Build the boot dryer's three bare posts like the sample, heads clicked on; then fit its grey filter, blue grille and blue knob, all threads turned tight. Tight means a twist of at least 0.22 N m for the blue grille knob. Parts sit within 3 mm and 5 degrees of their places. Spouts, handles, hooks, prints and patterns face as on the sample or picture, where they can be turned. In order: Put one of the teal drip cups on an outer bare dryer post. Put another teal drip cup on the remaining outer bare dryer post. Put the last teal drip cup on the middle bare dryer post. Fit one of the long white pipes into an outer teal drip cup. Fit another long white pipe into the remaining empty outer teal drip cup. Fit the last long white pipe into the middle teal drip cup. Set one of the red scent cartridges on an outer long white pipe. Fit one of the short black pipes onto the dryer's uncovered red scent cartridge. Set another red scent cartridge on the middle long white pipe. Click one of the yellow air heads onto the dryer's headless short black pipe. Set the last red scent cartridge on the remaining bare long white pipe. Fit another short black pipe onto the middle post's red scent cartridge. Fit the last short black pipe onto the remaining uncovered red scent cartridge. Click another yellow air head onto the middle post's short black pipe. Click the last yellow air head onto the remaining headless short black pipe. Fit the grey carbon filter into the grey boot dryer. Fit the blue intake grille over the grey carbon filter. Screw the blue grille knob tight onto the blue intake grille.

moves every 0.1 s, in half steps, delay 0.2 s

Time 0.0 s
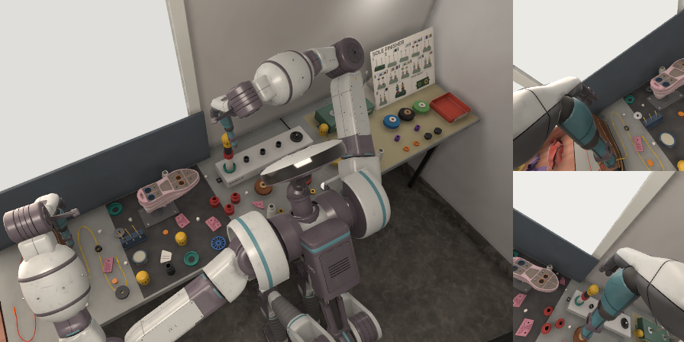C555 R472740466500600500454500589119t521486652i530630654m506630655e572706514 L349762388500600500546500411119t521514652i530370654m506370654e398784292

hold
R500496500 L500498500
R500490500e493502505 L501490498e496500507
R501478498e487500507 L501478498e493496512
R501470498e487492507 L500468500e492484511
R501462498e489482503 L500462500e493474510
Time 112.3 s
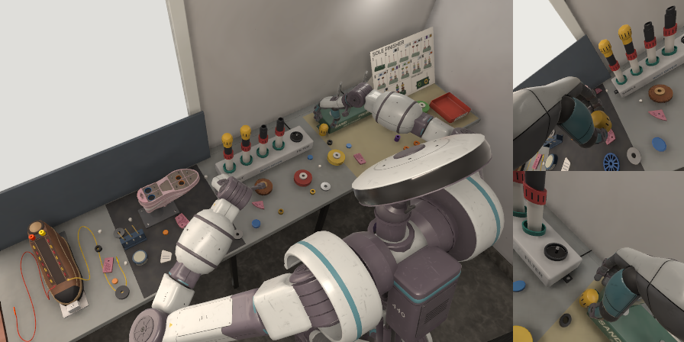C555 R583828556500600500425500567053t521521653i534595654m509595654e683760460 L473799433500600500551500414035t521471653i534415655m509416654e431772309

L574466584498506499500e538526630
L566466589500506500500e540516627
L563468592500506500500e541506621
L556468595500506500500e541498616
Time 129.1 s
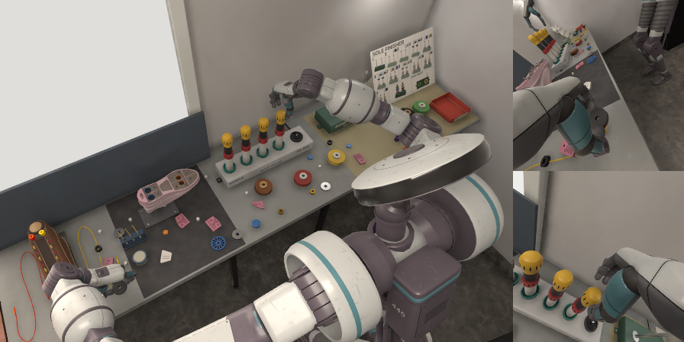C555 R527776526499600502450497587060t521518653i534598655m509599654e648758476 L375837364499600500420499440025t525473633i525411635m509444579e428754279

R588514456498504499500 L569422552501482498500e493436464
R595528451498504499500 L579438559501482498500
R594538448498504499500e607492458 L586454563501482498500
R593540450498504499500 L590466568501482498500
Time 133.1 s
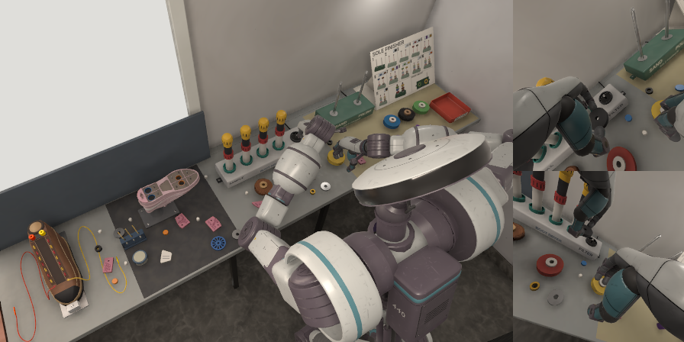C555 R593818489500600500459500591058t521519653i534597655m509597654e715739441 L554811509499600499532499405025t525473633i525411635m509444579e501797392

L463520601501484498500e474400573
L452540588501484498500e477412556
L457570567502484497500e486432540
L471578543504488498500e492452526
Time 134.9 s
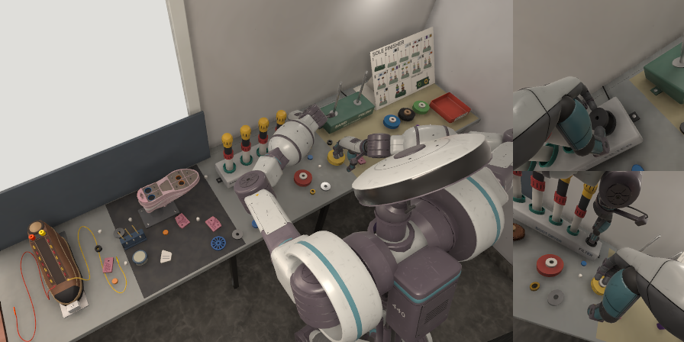C555 R593818489500600500459500591058t521519653i534597655m509597654e715738441 L546829538500600500550500413026t525473633i525411635m509444579e497764417

L498522503e505488507
L499522502498500499500e501490505
L498522499
L500520500
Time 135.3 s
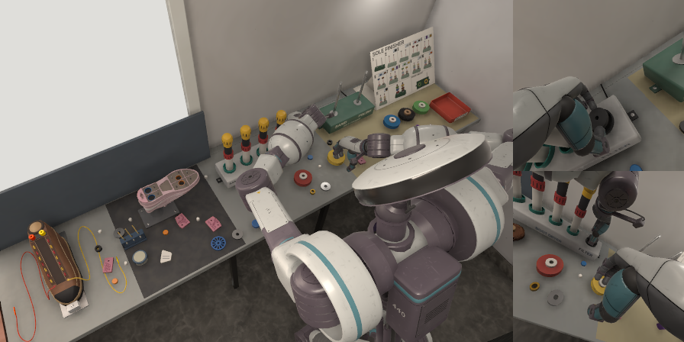C555 R593818489500600500459500591058t521519653i534597655m509597654e715738441 L546833538501600497550497413025t525473633i525411635m509444579e498762418

hold
L500504500
hold
hold
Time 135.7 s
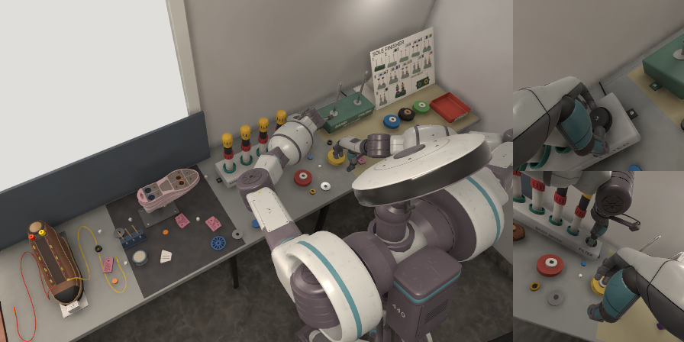C555 R593818489500600500459500591058t521519653i534597655m509597654e715738441 L546835538501600497550497413025t525473633i525411635m509444579e499763418

Rt500499501i499501501m500499500
Rt500492502i497510502m499488496
Rt500481501i494520501m498469476
Rt500473499i491524499m499461453
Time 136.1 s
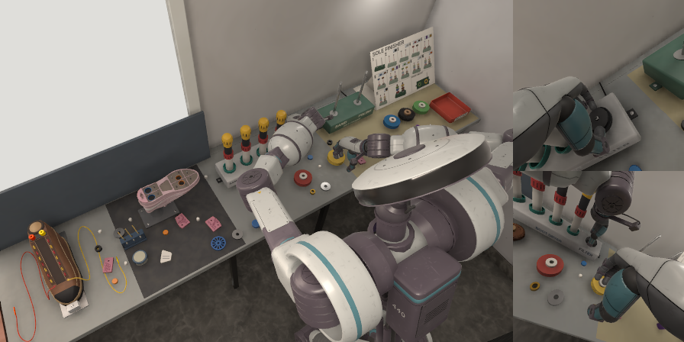C555 R593818489500600500459500591059t521518653i533598655m509597654e715739441 L546835538501600498550497413025t525473633i525411635m509444579e499763418

Rt500476497i492521496m501472448
Ri494512496m502489465
Ri497506498m501499486
Rm500500495
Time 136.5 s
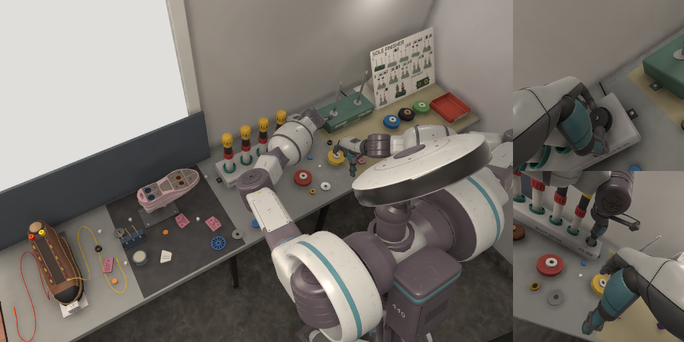C555 R593818489500600500459500591080t521490653i524626654m508555602e715739441 L546835538501600498550497413025t524473633i525411635m509444579e499763418

hold
Rm500499498
hold
hold
Rt500507501i500499500 L501502498t501493498i501506499e500492504
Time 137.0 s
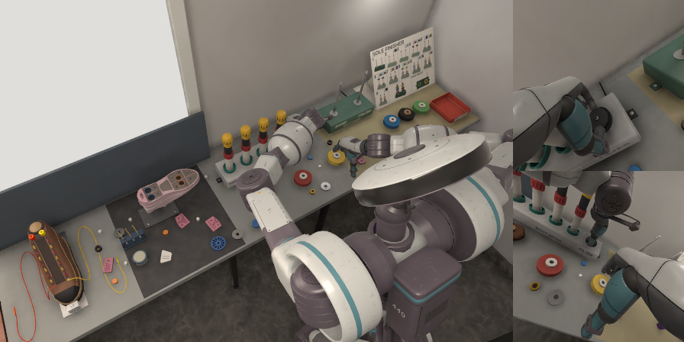C555 R593818489500600500459500591085t521486652i522630653m508554593e715739441 L546835538501600498550497413025t524473633i525411635m509444579e499763418

Rt500510501i499496501 L501498498t500497499i500503499e496484507
Rt500512501i499493501 L502496501t500501500i500501500e495482509
Rt500511501i500491502 L502490501i500499500e493482508
Rt500511500i500490501 L501474498t500502500e489480507
Rt500511500i500489500 L502458497t500502500i500499500e484478504
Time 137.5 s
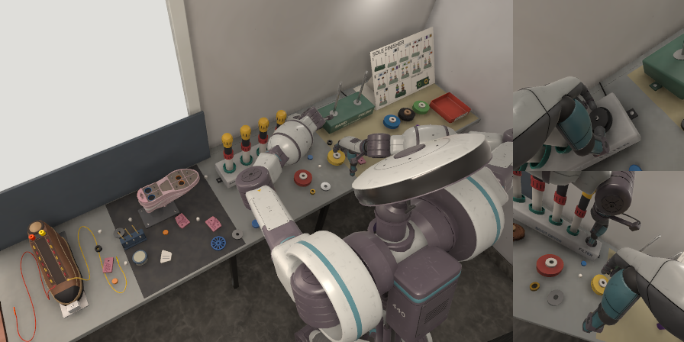C555 R593818489500600500459500591073t521496653i521626654m508554593e715739441 L546835538501600497550497413026t524473633i525410635m509444579e498760419

Rt500510499i500489500 L507444483t500503501i500497501m500501503e477480500
Rt501510493i500490500 L517434466500498500500t497505505i498494506m500501507e468482495
Rt500506495i500490495 L528444440t498504505m500500507e459492488
Rt500503494i501489489 L530470411500498500500m500500508e453508477
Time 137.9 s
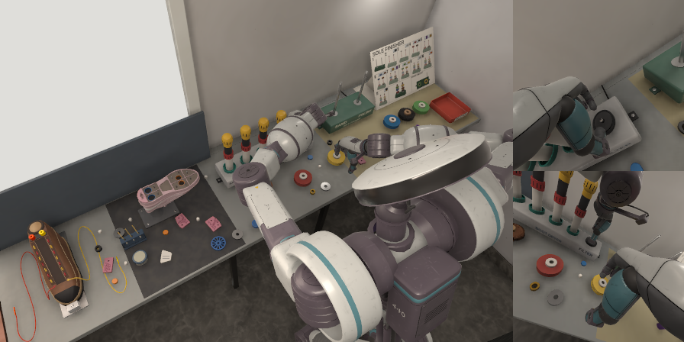C555 R593818489500600500459500591053t521509653i521611655m508554593e715738441 L547828537501600497550497413029t524476634i525409635m509444579e495756420

Rt499499499i500496494 L514482395498496499500t500501502i500500501m500500507e439516465
Rt501503494i501497493 L492476389m500501506e427512458
R500500500t501504497i500499501 L470474388497498501500e420508451
Rt501507496i501495500m500500497 L460472389497498501500t501500500e419504449
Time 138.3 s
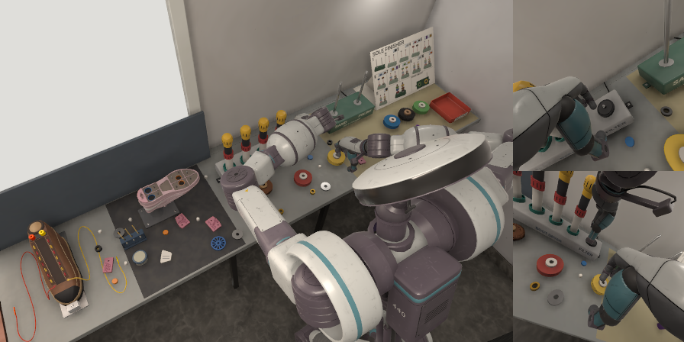C555 R593818489500600500459500591040t522516647i522598646m508554593e715738441 L552819521501600499551498414035t522480639i523404641m509445589e484757415

Rt500501500i500499500m500500501 L454470392497496501500e418498446
R498502499t500503499i501496497m500500499 L450470395e422498443
R484500491t500505499i501494497m500500496 L440468403497498501500e420492438
R465500480500498500500t500508498i501493498m500500496 L429466411497498501500e421486433
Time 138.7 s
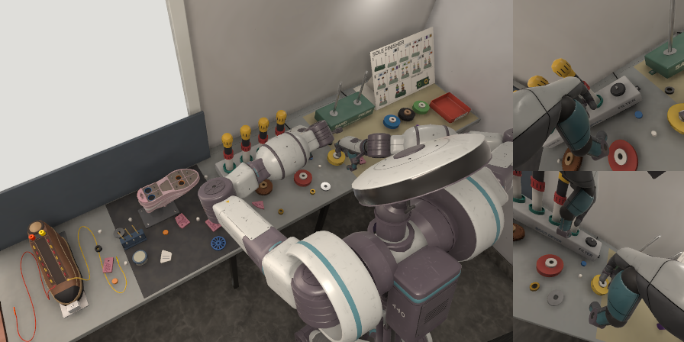C555 R593818489500600500459500591033t523521643i523595646m508554591e715738441 L545813498501600499553499415035t523480639i523404641m509446593e467758404

R439502465500494500500t500496499i499504499m500500502 L417464420497496501500e420482431
R419502453501492498500i499507500 L410464427e420478426
R406502446501492498500t500493500 L404462438500498500500e422472423
R404502442500492500500 L399462446500498500500e425466418
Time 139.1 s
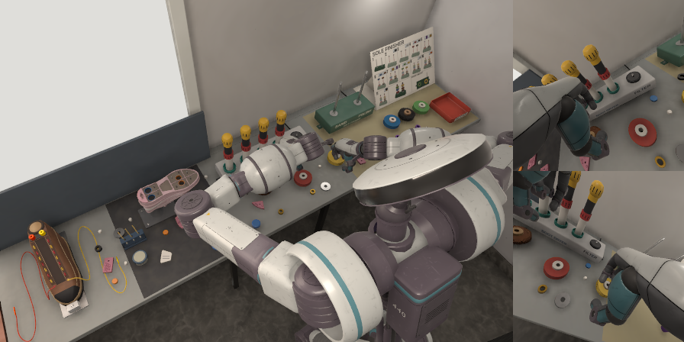C555 R586818485499600500458500591026t523526641i524590643m508554589e711745443 L531806480501600499554499416035t524480639i523404641m509446593e450756391

R402502441500490500500 L394462455499496502500e431464416
R404500442500490500500 L393460461e435462416
R404502442500492500500 L392464468e442468413
R404504442500492500500 L389464473500498500500e450478411
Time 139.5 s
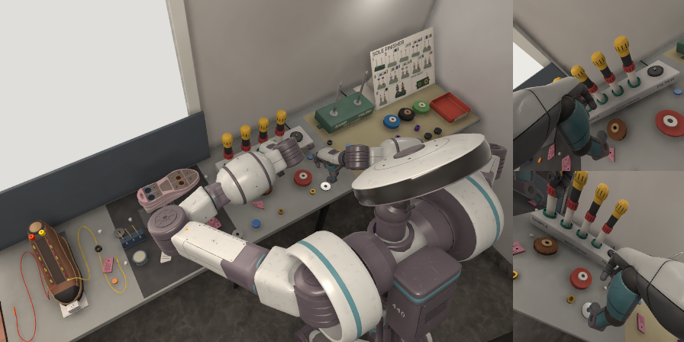C555 R567819474500600500452499588036t523519641i523597643m508554593e696764447 L511798468500600500556500417035t524480639i523404641m509446593e435749374

R401502443501492498500e394568515 L390462478500496500500e457474415
R403502444501490498500e394560512 L395466481e463470423
R403500444500490500500e391554509 L416472489e472472440
R404502442500492500500e392552502 L442484492e483482458
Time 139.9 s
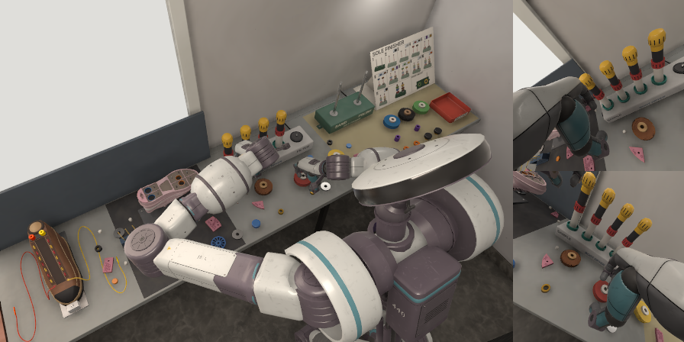C555 R547819462500600500447500585036t523519641i523597643m508554593e676780450 L488791462500600500557500418035t524480639i523404641m509446593e424744356

R404502442500492500500e390548499 L471490497e491490479
R404500442500490500500e391540497
R406504443500490500500e393536494 L500502500
R403500444499492502500e394530492
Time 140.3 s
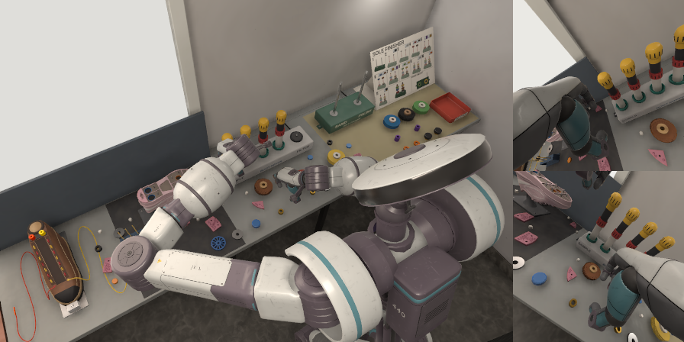C555 R527819450500600501442500581036t523519641i523597643m508554593e653791451 L475786460500600500558500418035t524480639i523404641m509446593e420739346

R404502442499492502500e394524487
R404502442500490500500e396520484
R404504442500490500500e398516480
R404506442500492500500e399514479
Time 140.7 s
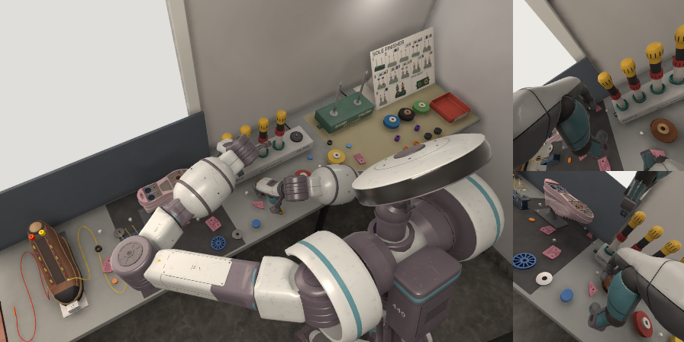C555 R507820438500600500437500577036t523519641i523597643m508554593e630797449 L475786460500600500558500418035t524480639i523404641m509446593e420739346

R406512443499492502500e404512475
R406514443501490503500e409508473
R407518444501490503500e414506469
R409526445499492502500e419504465
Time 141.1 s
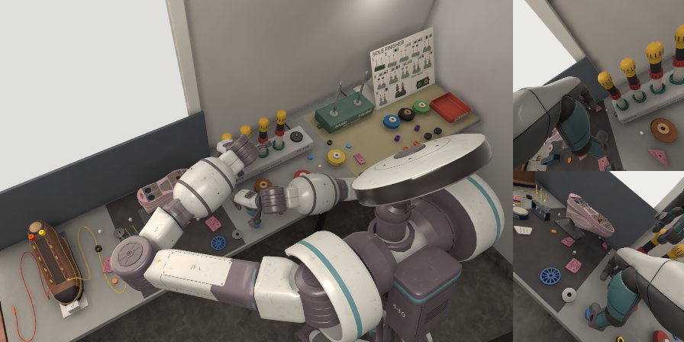C555 R487821427501600500432501573036t523519641i523597643m508554593e609800445 L475786460500600500558500418035t524480639i523404641m509446593e420739346

R416540449500492500500e429506463
R426550457501492503500e444506465
R452552472
R477544487
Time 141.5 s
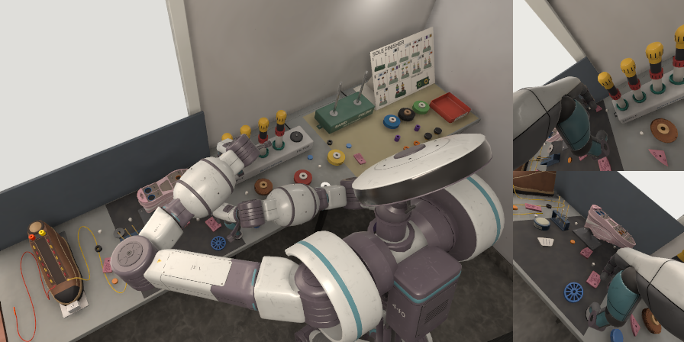C555 R468827415501600500427501569036t523519641i523597643m508554593e591801438 L475786460500600500558500418035t524480639i523404641m509446593e420739346

R495526497499500502500
hold
R500500500
hold
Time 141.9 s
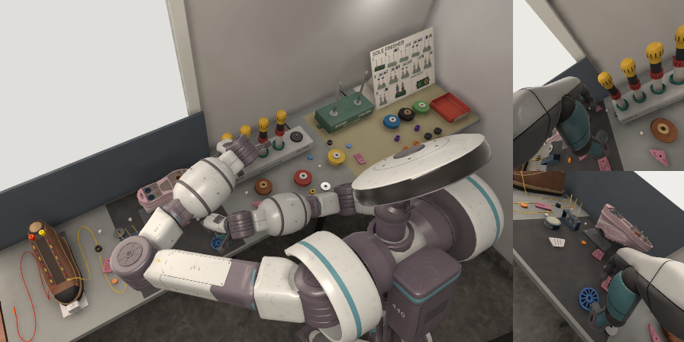C555 R461835411501600500426500567036t523519641i523597643m508554593e587803433 L475786460500600500558500418035t524480639i523404641m509446593e420739346

R500502500
hold
R502512501 L500500500
R503530502
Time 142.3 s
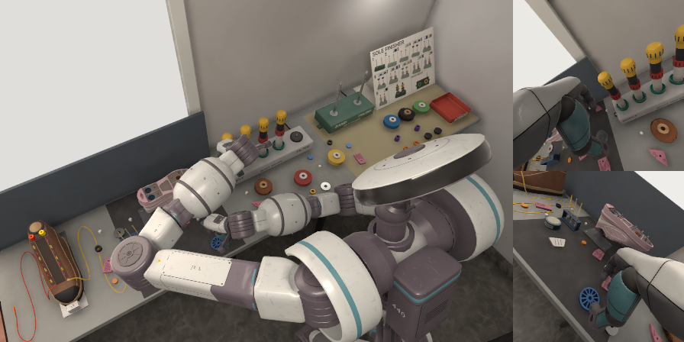C555 R461836411500600500426500567036t523519641i523597643m508554593e587803433 L475786460500600500558500418035t524480639i523404641m509446593e420739346

R503550502
R502558504e515510495
R502552501e512506495
R501536503
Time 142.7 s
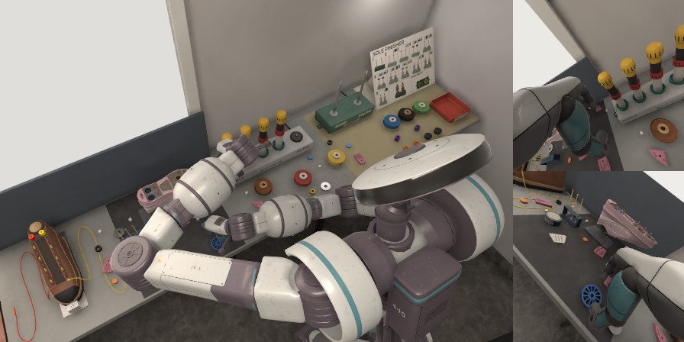C555 R461841412500600500426500567036t523519641i523597643m508554593e589804432 L475786460500600500558500418035t524480639i523404641m509446593e420739346

R500518500
hold
hold
hold
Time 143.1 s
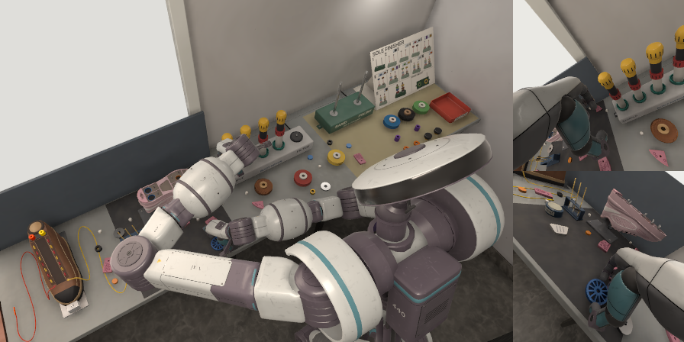C555 R462849412500600500426500567036t523519641i523597643m508554593e591805431 L475786460500600500558500418035t524480639i523404641m509446593e420739346

Rt501502496i501498497
Rt502505492i502495492
Rt501505493
Rt500501500i500500501
Rt499502503i499498503m500500499
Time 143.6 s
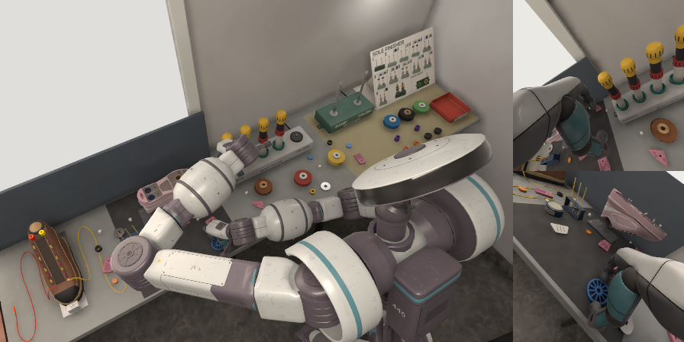C555 R462849412500600500426500567033t523521637i524595639m508554593e591806431 L475786460500600500558500418035t524480639i523404641m509446593e420739346

Rt500503500i500496500m500500497
Rm500500496
hold
R500502500t501504499m500500498
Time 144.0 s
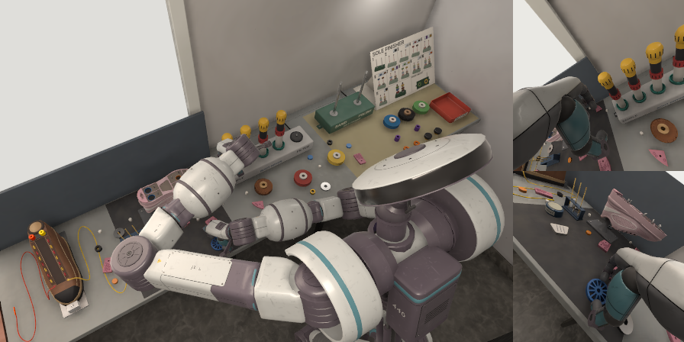C555 R462849412500600500426500567030t523523637i524593639m508554591e591805431 L475786460500600500558500418035t524480639i523404641m509446593e420739346

Rt500505499m500500498
Ri500496499m500500497
hold
Rt501506498i501494498m500500498
hold
